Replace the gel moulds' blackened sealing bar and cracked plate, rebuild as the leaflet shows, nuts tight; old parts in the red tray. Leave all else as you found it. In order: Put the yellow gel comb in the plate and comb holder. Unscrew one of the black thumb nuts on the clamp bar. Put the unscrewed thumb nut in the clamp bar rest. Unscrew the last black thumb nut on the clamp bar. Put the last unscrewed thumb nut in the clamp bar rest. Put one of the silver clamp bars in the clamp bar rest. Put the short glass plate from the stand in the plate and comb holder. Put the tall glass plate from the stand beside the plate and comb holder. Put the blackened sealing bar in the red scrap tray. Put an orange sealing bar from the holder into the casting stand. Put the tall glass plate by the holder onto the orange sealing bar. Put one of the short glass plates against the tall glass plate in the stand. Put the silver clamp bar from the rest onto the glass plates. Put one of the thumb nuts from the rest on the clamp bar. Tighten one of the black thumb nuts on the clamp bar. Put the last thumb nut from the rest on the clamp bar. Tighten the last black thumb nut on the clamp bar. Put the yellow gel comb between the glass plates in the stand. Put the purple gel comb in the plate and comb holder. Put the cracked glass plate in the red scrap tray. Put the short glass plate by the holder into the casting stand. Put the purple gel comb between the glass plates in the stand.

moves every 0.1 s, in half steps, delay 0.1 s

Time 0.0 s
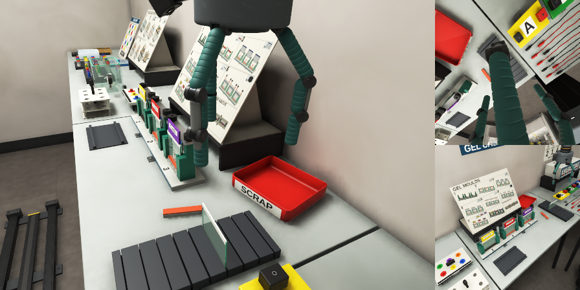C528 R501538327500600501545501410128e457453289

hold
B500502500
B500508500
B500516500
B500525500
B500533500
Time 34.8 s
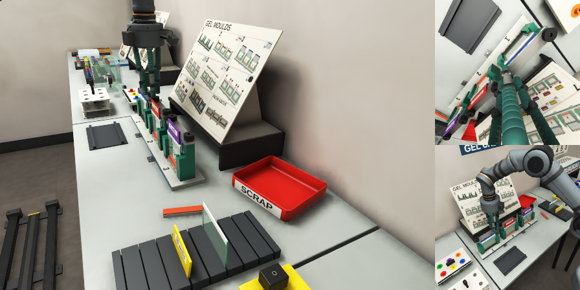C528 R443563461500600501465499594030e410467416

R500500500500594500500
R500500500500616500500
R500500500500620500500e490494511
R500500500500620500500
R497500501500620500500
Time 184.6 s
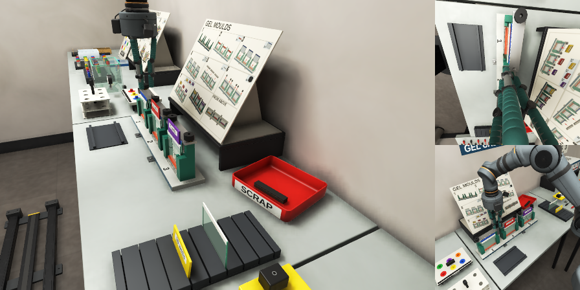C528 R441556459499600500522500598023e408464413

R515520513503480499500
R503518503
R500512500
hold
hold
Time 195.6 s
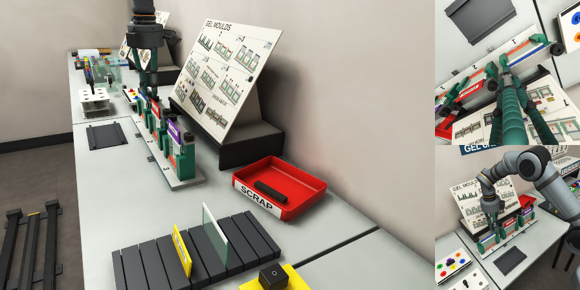C528 R443564461500600501441499581023e403466424

hold
R498500499500498500510
R498500499500498500506
hold
R502498501500500500500
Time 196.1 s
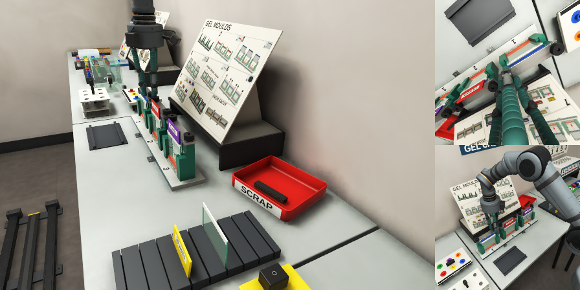C528 R442564460500600501440499580029e403466424

R502500501500492500500
R500500500500450500500
R500500500500406500500
R500500500500384500500
R500500500500380500500
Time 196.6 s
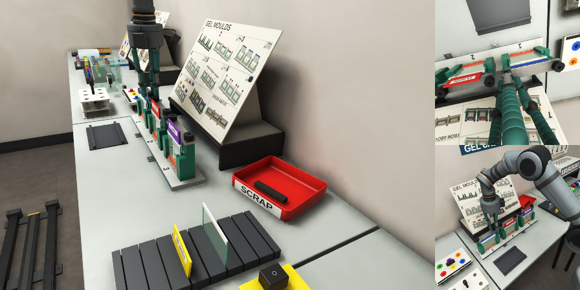C528 R443564460500600501406500534029e404466423

R500500500500380500500
R500500500500380500500
R500500500500380500500
R500500500500380500500
R500500500499380502500
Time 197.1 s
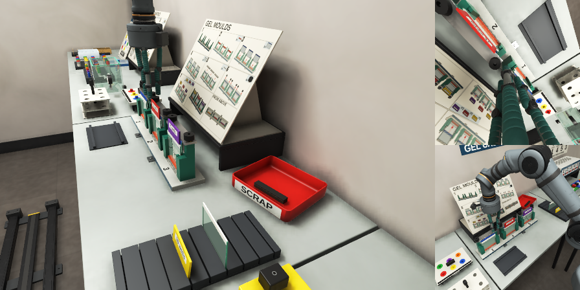C528 R443564461501600501428501430029e405465421

R500500500499380502500
R502500501502380501500
R500500500502380501500
R501500498500382500500
R500500500500382500500
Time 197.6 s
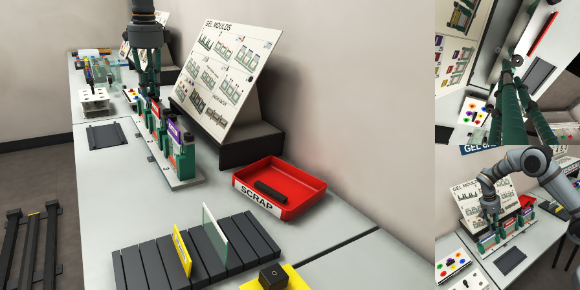C528 R443564460501600501531501405029e408465419

R500500500499380502500
R500500500499380502500
R500500500500380500500
R500500500500380500500
R500500500500380500500
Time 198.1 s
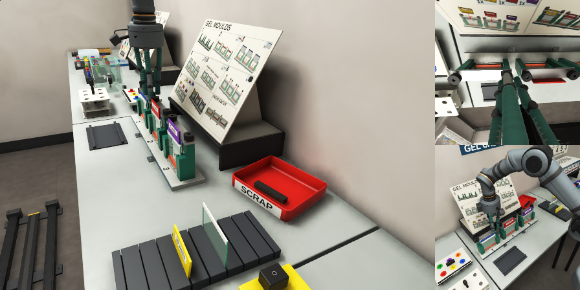C528 R443564460500600501599500487029e409466418

R502500501500380500500
R500500500500380500500
R500500500500388500485
R500500500500430500500
hold
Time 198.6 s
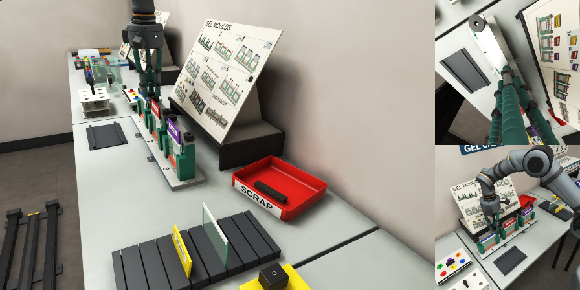C528 R443564461500600501566499575025e410467416

R500500500500496500500
hold
hold
R500500500500510500500
R500500500500550500500
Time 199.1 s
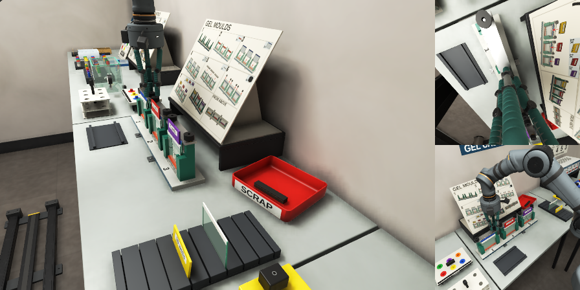C528 R443564461500600501567499574024e410467416

R500500500500594500500
R500500500500616500500
R500500500500620500500
R500500500500620500500
R500500500500620500500
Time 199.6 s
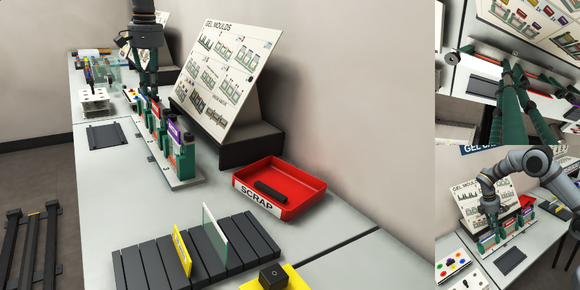C528 R443564461500600501598500482024e409466418

R500500500500620500500
R500500500500620500500
R500500500500620500500
R500500500500622500500
R500500500500620500500
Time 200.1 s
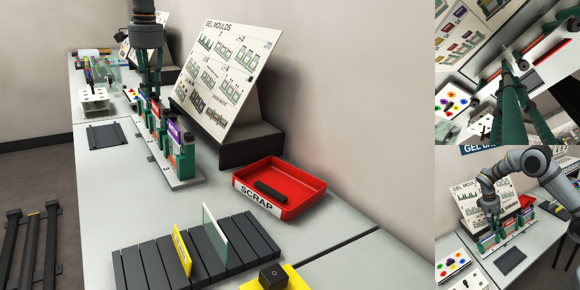C528 R443564461500600501527501404024e408466419

R500500500500620500500
R500500500500620500500
R500500500500620500500
R500500500500620500500
R500500500500620500500
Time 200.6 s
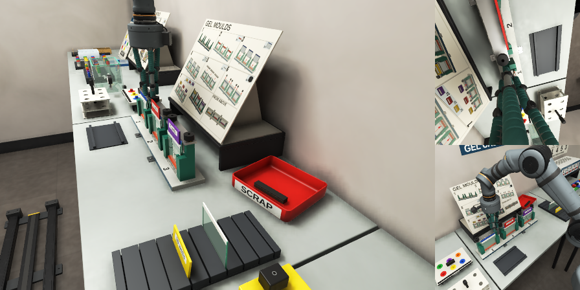C528 R443564461500600501425500434024e406465421

R500500500500620500500
R498500499500620500500
R498500499500620500500
R498500499500620500500
R500500500500620500500
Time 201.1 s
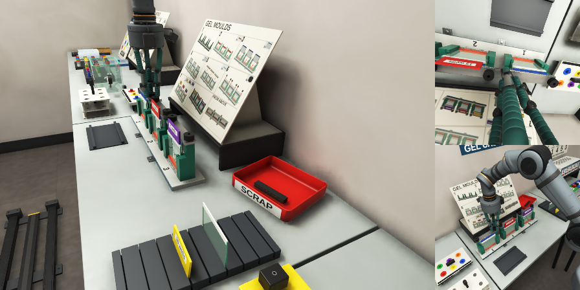C528 R443564461500600501408499539024e404466423

R498500499500612500500
R498500499500570500500
R498500499500526500500
hold
hold
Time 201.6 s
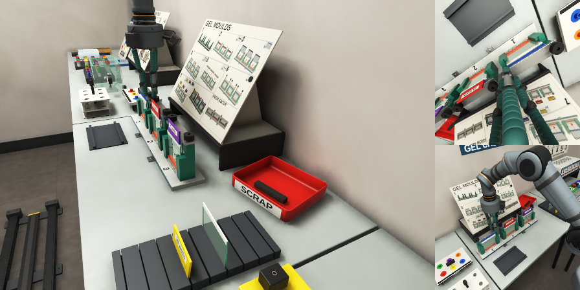C528 R443564461500600501441499581024e402466424

R500500500500500500510
R500500500500500500506
hold
hold
R500500500500492500500
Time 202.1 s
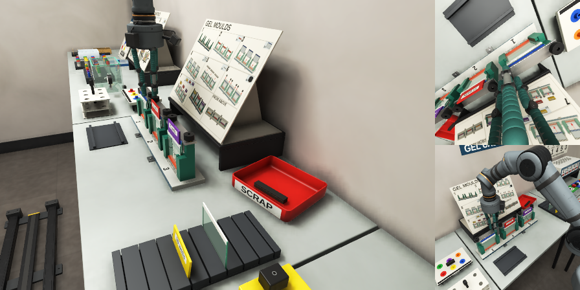C528 R443564461500600501441499581030e403466424

R500500500500450500500
R500500500498404499500
R500500500500384500500
R500500500500380500500
R500500500500380500500
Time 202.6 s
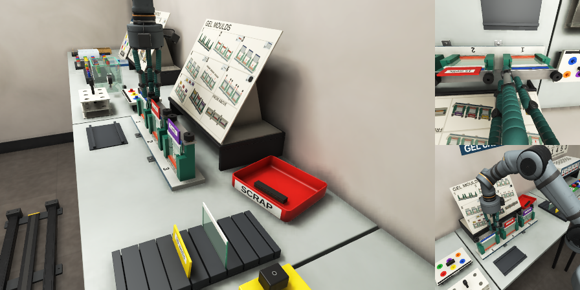C528 R443564460500600501401500513030e404465423

R500500500500380500500
R500500500500380500500
R500500500500380500500
R500500500500380500500
R500500500499380502500
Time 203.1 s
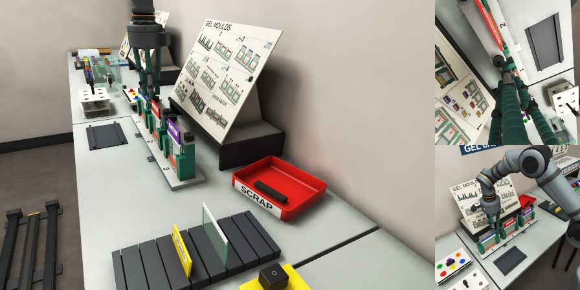C528 R443564461501600501445501416030e406465421

R502500501499380502500
R502500501500380500500
R500500500500380500500
R498500499500380500500
R500500500500380500500
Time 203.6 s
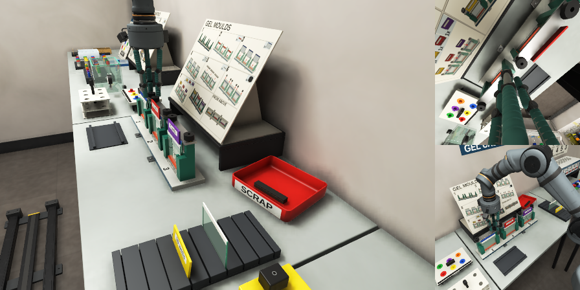C528 R443564461501600501552500414030e408465419

R500500500499380502500
R500500500499380502500
R502500501500380500500
R500500500500380500500
R500500500500380500500
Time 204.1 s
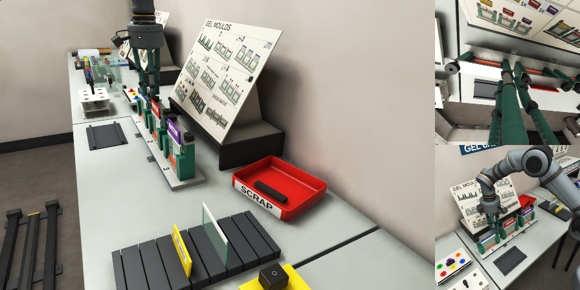C528 R443564461500600501600500509030e409466417

R501500498500380500500
R501500498500390500484
R500500500500430500500
hold
hold
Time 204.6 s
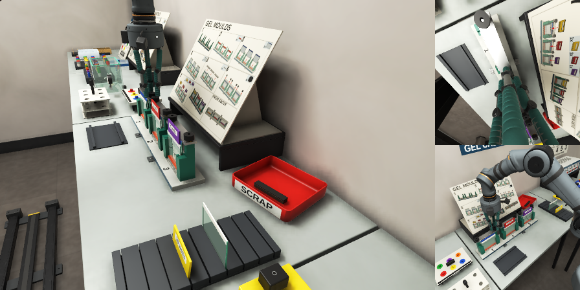C528 R443564461500600501566499575024e410467416

hold
hold
R500500500500508500500
R500500500500548500500
R500500500499592502500
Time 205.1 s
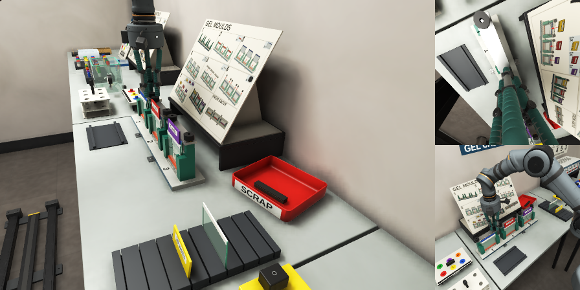C528 R443564461500600501576499565023e410467416

R500500500499614502500
R500500500500616500500
R500500500500616500500
R500500500500618500500
R500500500500618500500
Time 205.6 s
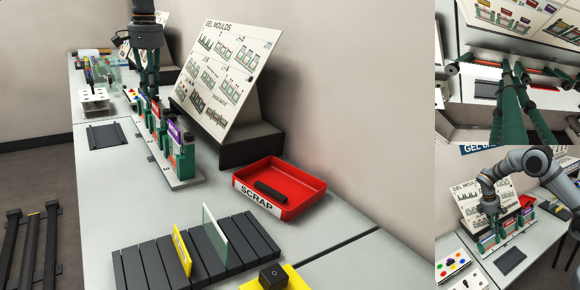C528 R443564461500600501593500463023e409466418

R500500500500618500500
R500500500500618500500
R500500500500618500500
R500500500500618500500
R500500500500618500500
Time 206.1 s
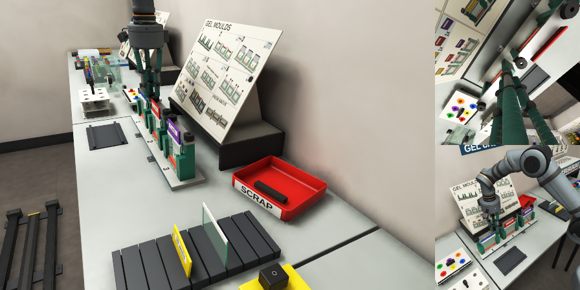C528 R443564461500600500510500400023e408466420

R500500500500618500500
R500500500500618500500
R500500500500618500500
R500500500500616500500
R500500500500616500500
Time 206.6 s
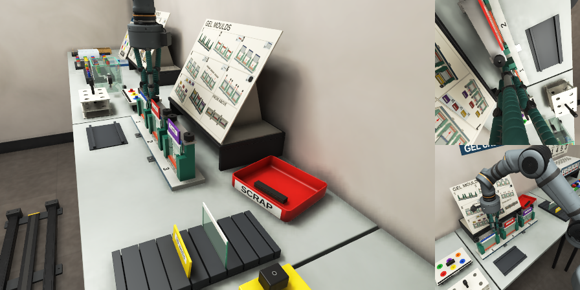C528 R443564461500600501411500455023e406466422

R500500500500618500500
R498500499500618500500
R498500499500610500500
R498500499500572500500
R498500499500530500500
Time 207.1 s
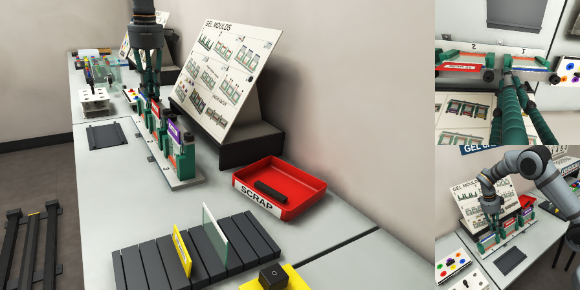C528 R443564461500600501406500535023e404466423

hold
hold
R498500499500504500510
R498500499500504500507
hold
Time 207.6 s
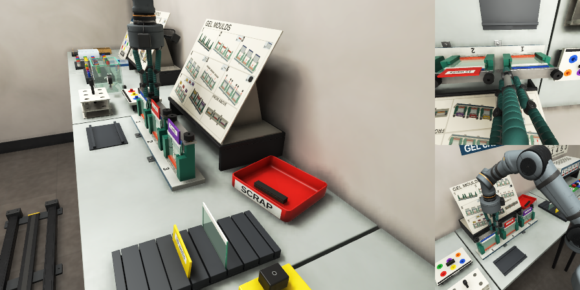C528 R443564461500600501408500538026e404466423

hold
R502498501
R502486501
R500470500
R501444496500498500500
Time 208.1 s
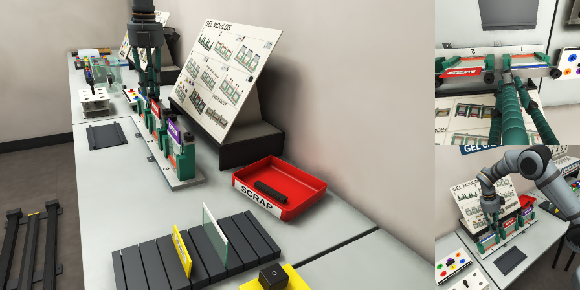C528 R443561461500600501408500539030e403464422

R503422491500494500500
R508410475500484500500
R513410454497470501500
R522424429497456503500
R528444410499444504500
